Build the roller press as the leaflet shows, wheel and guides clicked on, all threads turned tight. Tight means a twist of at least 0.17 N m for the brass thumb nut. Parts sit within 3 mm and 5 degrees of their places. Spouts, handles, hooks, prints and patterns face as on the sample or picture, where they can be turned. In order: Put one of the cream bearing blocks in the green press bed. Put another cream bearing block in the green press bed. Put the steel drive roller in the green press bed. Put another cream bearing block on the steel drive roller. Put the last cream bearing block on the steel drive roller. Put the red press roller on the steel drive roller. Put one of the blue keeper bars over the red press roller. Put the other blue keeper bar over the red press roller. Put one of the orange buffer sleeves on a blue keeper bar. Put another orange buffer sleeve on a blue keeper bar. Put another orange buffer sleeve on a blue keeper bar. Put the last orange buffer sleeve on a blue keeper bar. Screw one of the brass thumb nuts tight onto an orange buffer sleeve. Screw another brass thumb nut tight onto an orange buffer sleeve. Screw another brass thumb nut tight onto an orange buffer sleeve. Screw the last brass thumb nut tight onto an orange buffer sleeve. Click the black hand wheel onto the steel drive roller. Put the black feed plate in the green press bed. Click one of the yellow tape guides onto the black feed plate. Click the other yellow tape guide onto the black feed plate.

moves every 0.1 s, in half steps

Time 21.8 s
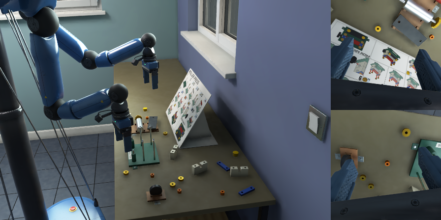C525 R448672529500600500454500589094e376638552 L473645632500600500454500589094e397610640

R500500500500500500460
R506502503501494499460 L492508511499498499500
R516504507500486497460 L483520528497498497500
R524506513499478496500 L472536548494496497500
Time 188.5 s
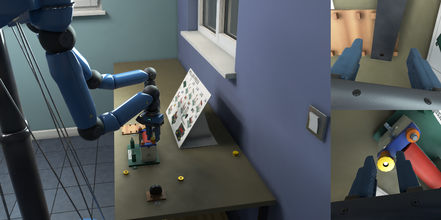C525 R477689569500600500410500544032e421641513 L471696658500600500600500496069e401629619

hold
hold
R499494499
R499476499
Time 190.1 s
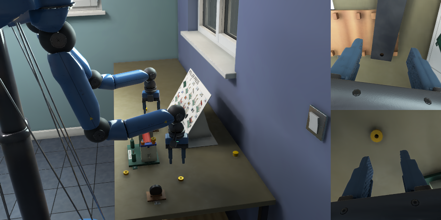C525 R503699536500600500400500500043e429641508 L471696658500600500600500496069e401629619

R529564464500486500500
R515556482499492499500
R504540496
R500520500
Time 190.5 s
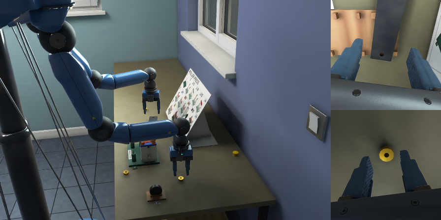C525 R507711531499600500400499493043e432640507 L471696658500600500600500496069e401629619

hold
hold
hold
hold
R499514501
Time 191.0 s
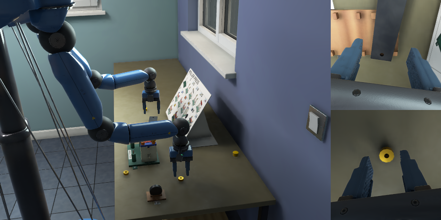C525 R507712531500600500400500493043e432640507 L471696658500600500600500496069e401629619

R497530500
R499532499
R500526500
R500514500
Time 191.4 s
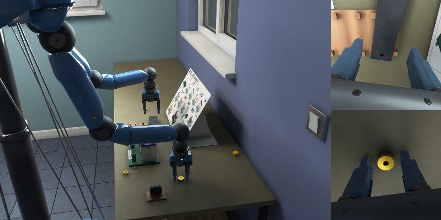C525 R507718531499600500400499493043e433640508 L471696658500600500600500496069e401629619

hold
hold
R499500499501500499476
hold
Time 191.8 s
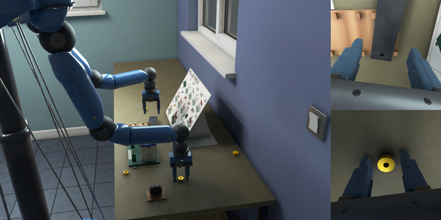C525 R507719530500600500400500493043e433640508 L471696658500600500600500496069e401629619

hold
R501498501
hold
hold
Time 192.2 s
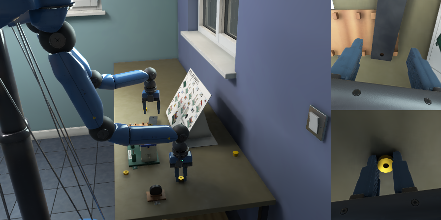C525 R507719531500600500400500493023e433640508 L471696658500600500600500496069e401629619

R499496501500500500494
R497474500
R492452506
R472442523
